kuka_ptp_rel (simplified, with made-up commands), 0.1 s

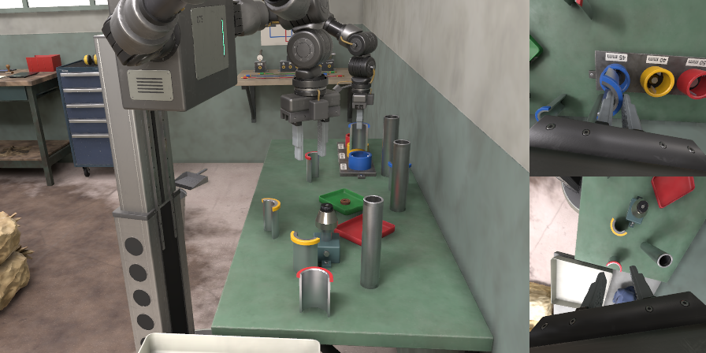R joints 119 36 -124 123 -65 12 -138, 451 -260 330, 0 0 -100, 76 65 0, 42. L joints 93 66 -118 91 -65 1 117, 458 536 173, 0 0 -100, -3 100 0, 14. Torso joints 927. Base. Camera 657 -1190 646, -29 89 -36, 95 30 -4

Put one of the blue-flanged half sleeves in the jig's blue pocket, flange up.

L: PTP_REL {A1 -0.42, A2 -0.15, A3 0.18, A4 -1.43, A5 -0.24, A6 0.61, A7 1.26}
L: GRIP(8.4)
